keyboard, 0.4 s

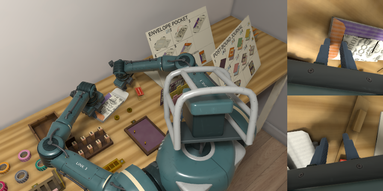R -89 985 1024, 10 89 44, 55 -42 72, 32. L -224 976 815, 4 97 22, 54 -21 81, 23. Base. Camera 1010, 0 72 69, 100 0 0

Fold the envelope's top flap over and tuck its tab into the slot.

R> d1 s2 i2 l1
